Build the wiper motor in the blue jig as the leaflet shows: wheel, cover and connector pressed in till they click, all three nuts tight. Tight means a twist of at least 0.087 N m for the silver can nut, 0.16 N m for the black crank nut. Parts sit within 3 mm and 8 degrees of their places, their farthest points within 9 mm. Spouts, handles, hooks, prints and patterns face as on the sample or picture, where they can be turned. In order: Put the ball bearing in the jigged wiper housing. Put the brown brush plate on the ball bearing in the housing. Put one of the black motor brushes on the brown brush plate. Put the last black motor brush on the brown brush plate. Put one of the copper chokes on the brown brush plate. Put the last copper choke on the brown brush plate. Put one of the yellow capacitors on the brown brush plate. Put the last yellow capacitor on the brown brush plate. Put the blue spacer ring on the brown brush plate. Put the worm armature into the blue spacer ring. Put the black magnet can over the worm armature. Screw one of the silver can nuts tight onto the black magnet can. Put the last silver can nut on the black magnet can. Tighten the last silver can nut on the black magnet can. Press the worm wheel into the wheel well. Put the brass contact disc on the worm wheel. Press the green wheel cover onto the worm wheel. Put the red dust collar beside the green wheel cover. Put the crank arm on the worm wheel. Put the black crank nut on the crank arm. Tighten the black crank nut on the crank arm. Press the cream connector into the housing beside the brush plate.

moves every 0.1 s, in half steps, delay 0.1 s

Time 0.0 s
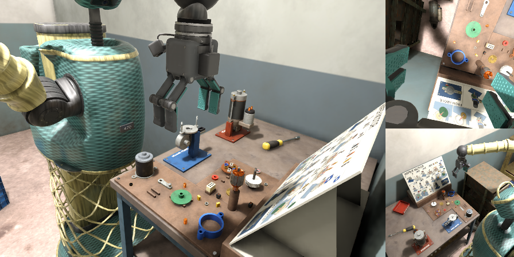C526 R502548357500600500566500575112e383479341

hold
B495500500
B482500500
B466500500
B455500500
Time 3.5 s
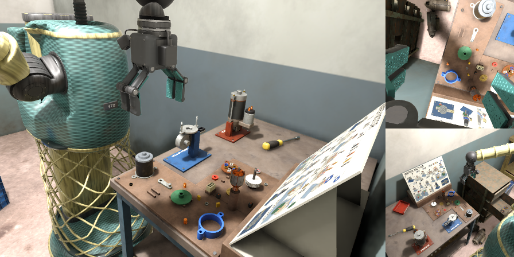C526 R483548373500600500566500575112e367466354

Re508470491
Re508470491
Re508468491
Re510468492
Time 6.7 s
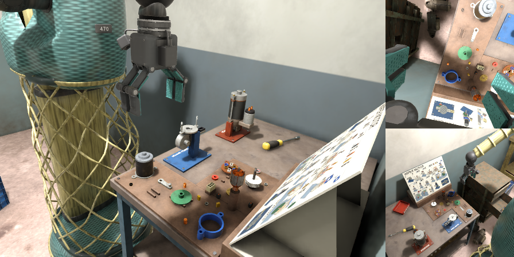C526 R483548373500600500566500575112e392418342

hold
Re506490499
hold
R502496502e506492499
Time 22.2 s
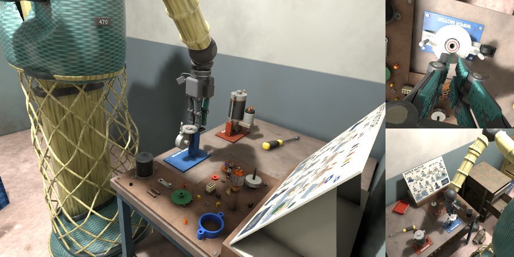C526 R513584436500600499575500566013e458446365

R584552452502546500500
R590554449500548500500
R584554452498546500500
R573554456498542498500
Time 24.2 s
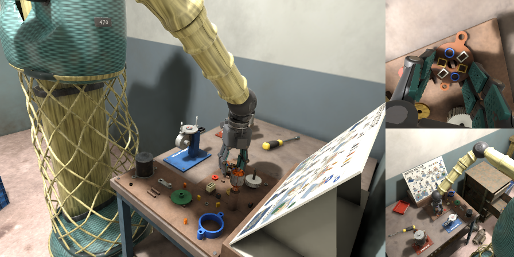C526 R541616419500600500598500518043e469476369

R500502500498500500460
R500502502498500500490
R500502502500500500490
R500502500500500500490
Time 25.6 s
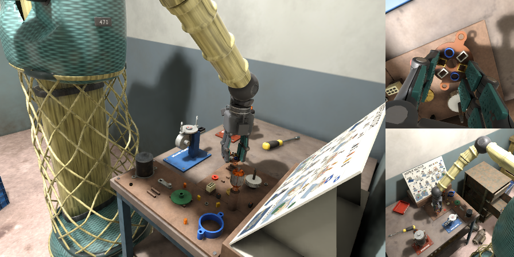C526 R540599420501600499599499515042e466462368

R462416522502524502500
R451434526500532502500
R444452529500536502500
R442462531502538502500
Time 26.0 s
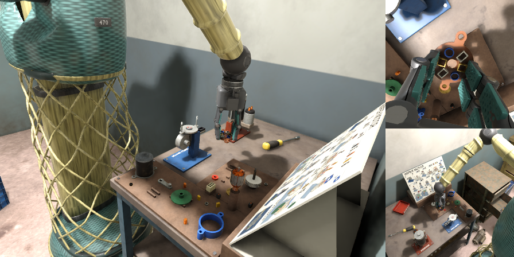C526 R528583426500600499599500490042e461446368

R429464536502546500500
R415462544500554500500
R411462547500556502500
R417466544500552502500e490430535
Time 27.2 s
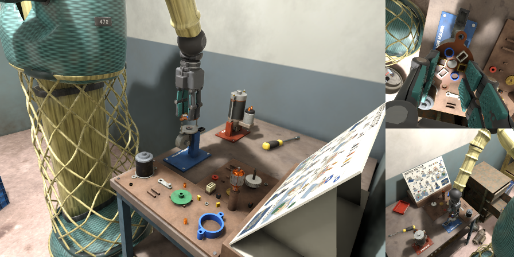C526 R501578440500600500576500435042e459425380

R500500500
R500506500
R500512500
R500512500
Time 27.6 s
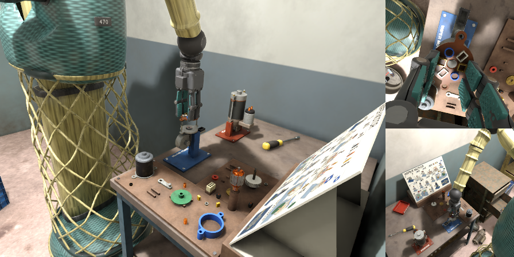C526 R501579440500600500576500435042e460426380

R500510500
R500508500
R500506500
R500504500
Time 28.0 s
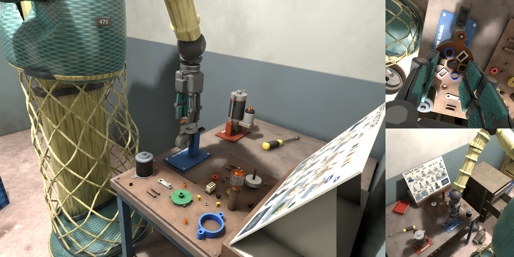C526 R501581440500600500576500435042e461427380

hold
hold
hold
R500510500
R500520500
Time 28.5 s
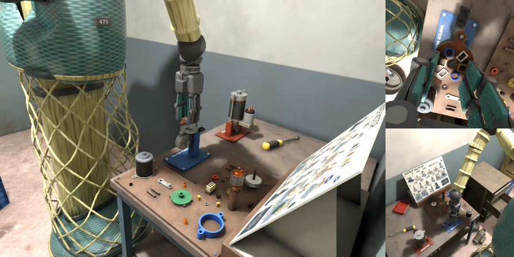C526 R501581440500600500576500435042e461428380

R500532500
R500536500
R500530502
R500518502500500498500
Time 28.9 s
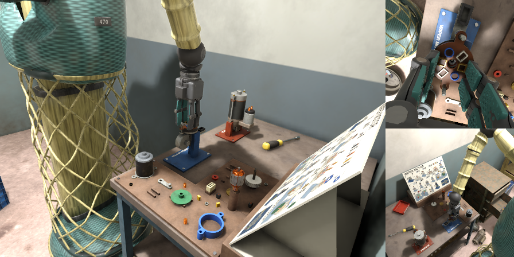C526 R501588440500600500576500435042e465432381

hold
hold
R500508500
hold
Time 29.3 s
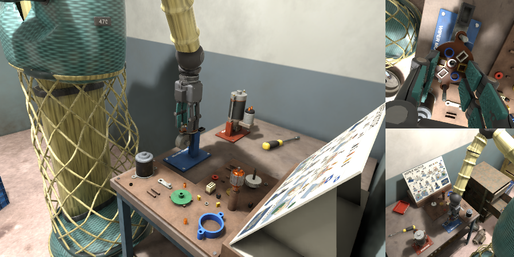C526 R501588440501600500576499435042e465432381

hold
R500510500
R500512500
hold
R500512500
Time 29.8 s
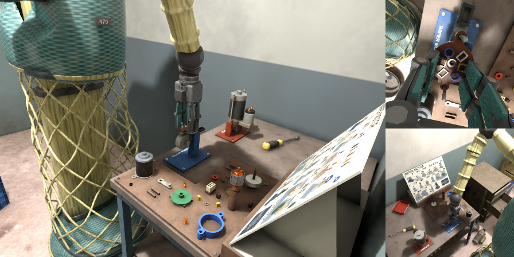C526 R501589440501600500576499435042e465432381

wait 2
R500506500
R500502500500500502510
R500500500500500502506
hold
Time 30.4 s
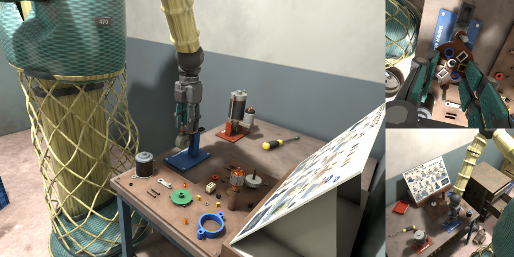C526 R501589440501600500576500435050e465433381

hold
R500498502
R500484500
R503466496498498500500
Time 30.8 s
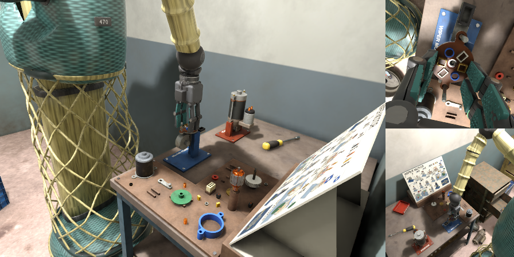C526 R501588440500600500576500435048e464432381

R515448482492490501500
R530440469485482504500
R545456453479476504500e494468521
R555484439473470505470
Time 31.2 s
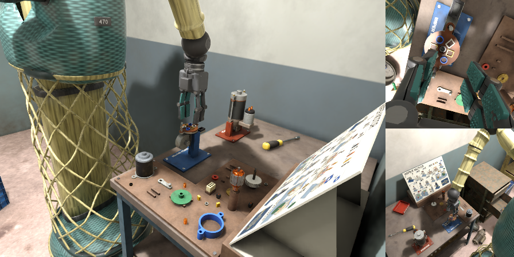C526 R507577433499600490583495444048e461424382

R572498423464460508500
R585500409456452509500
R592500400454448508500e544504575
R593498398452448506500e541510568
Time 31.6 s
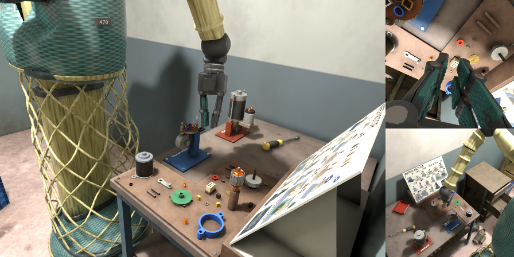C526 R524577414501593462597490477018e468425393

R587496406454452506500e531530530
R579500416459456505500e523546496
R568504426467462504500e517546487
R555512439471466503500e517540497
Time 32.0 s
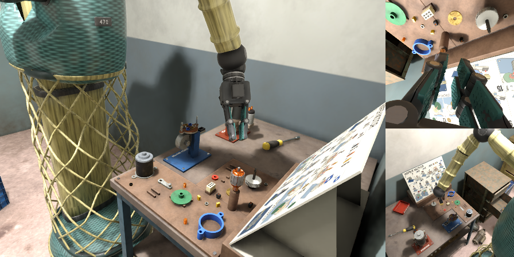C526 R540576396512579440599493511018e473433395

R548526447473470501500e518554489
R541544452475474502500e520564489
R527562460482480501500e521576485
R515572474488486500500e511582470
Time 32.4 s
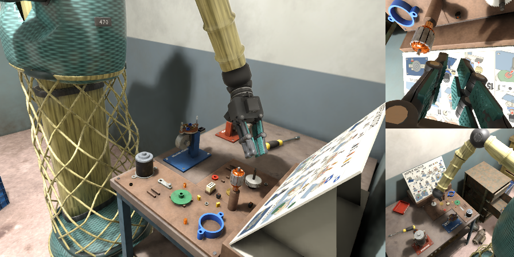C526 R549585386522569431595499530018e477446392

R502570486e509578471
R495568495
R492564499500498500500
R492564501
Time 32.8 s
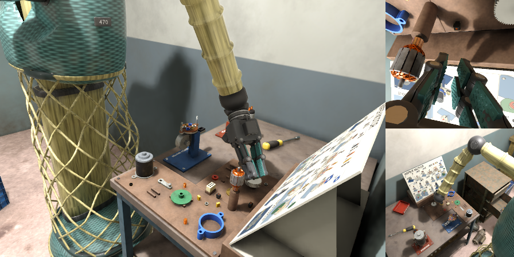C526 R548601383524567430594501533018e479460389

R492554499
R496540499
R498522502
hold
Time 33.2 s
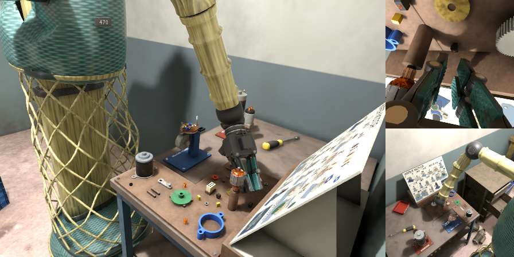C526 R548608383524567430594500533018e480467389

R498500500
hold
hold
hold
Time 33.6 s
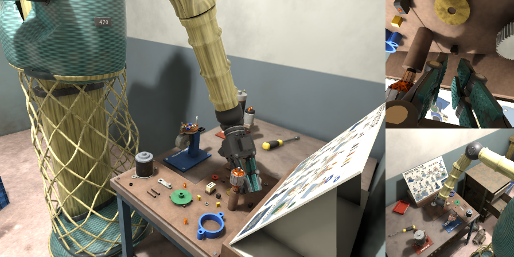C526 R547608383524567430594500533018e480467389

R500498502500500500495
hold
R500500500
hold
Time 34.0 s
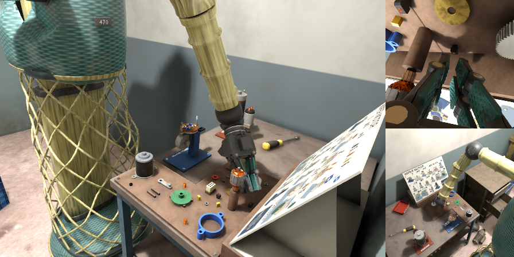C526 R547608383524567430594500533013e480467389

R500500500502508498500
R500500498509520497500
R503502494517536497500
R503502492523550496500
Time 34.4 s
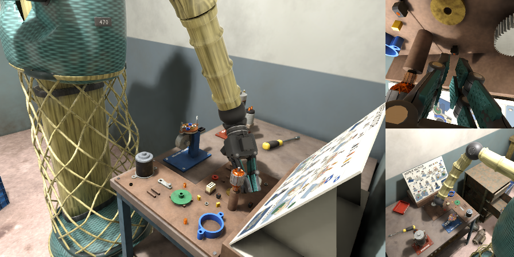C526 R548608383512572432599496514013e479469386

R504502490527560495500
R504502490530564493500
R503502492530562493500
R505502493530562493500
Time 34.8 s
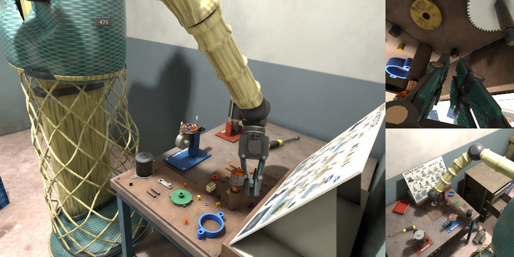C526 R548609381488585449594493467013e475476378

R505502493525558494500
R505502495523548496500
R503504496519540495500
R501506494517534497500
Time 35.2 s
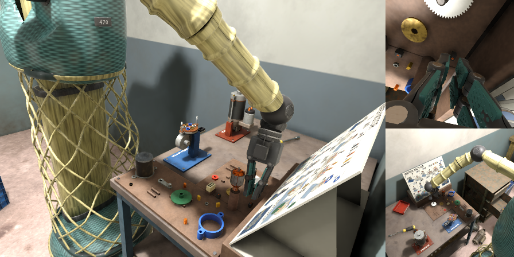C526 R549609380478592468579498438013e470483371

R499516494511524498500
R495532491504512499500
R493536495
R495522495
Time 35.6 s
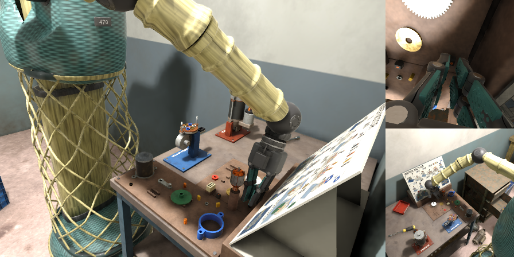C526 R548615378475594475571500429013e469489369

R496508497500500498487
R498502500
R500500502
hold
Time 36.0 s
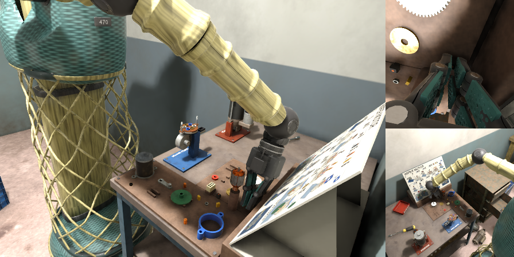C526 R548616378476594476571500429007e469490369

hold
hold
hold
R503486505
R507470507
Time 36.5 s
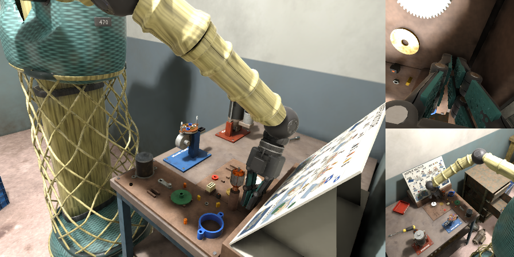C526 R548615378476594476571500429007e469489369

R509448508
R509432506
R510422502
R506426501
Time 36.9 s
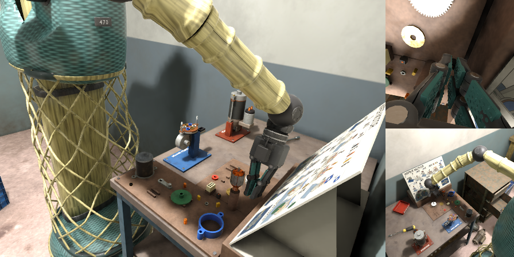C526 R550604379476594475571499429007e468480368

R496428511500510502500
R485430528500520502500
R473444540500528500500
R465460549502534500500
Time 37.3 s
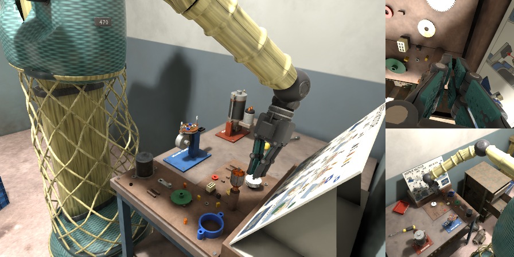C526 R549589383474594477564499423007e466470366

R461476552502538502500
R456482557502542502500
R445484572500550502500
R434480586500560500500
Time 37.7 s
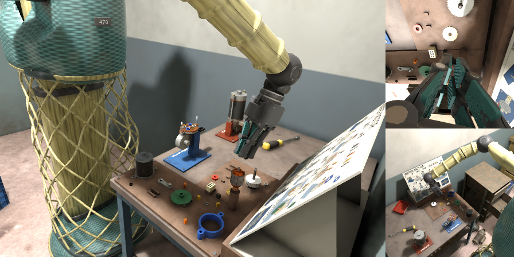C526 R540583395468594486539500408007e463464364

R424478596502568500500
R420476600502572500500e476462484
R421476602502574502500
R421478602502572502500
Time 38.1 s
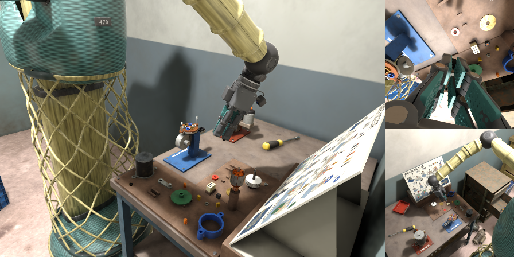C526 R524579415467594502491499400007e458456361

R427478595502566500500
R435482584502560500500
R447496570504550501500
R460510554502540500500
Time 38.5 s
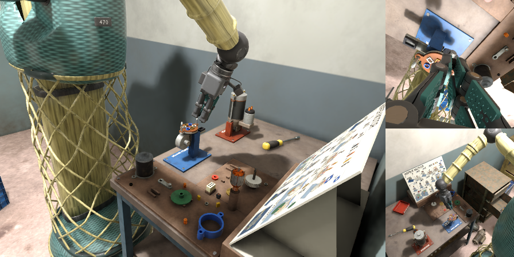C526 R509575435471594517447499415007e454448360

R476524532502524502500
R489530514502510500500
R497522504
R500508502500502500500
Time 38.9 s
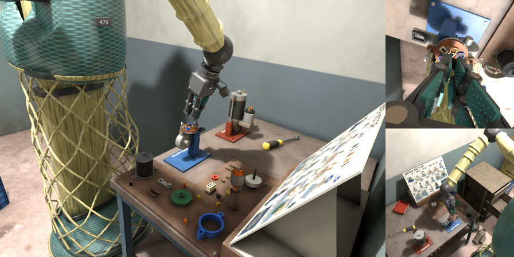C526 R505580441474594523435500424007e455450360

hold
hold
hold
hold
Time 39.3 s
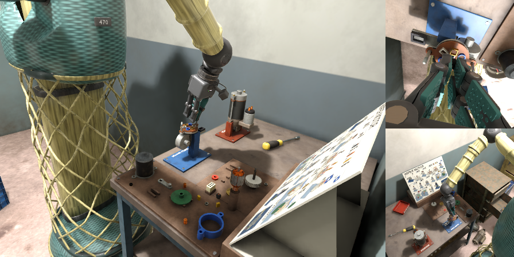C526 R505580441474594522434500425007e455450360

R498510500
R498518500
R498524500
R500522500
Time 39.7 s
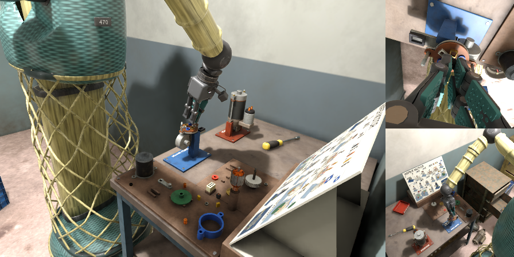C526 R505582441474594523434500425007e456452360

R500518502
R500512502
R500508500
R500506500
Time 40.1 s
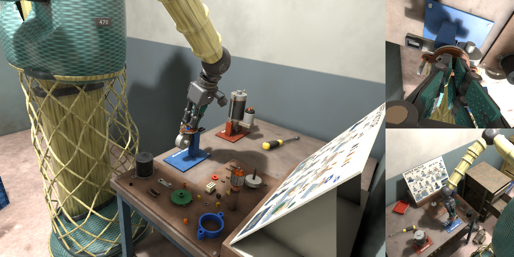C526 R504586441474594522434500425007e457454361

R500504500
hold
hold
R500506500
R500510500
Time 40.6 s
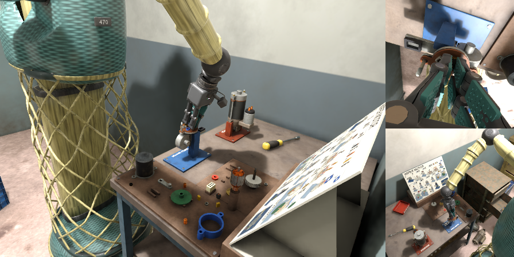C526 R505586441474594522434500425007e457454361

hold
hold
R500504500
R500500500500498500510
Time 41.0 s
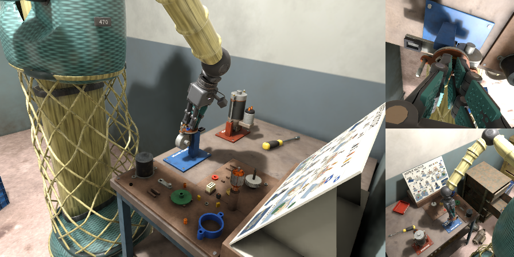C526 R505586441474594522434500425007e457454361

R500500500500498500504
hold
hold
R500496502
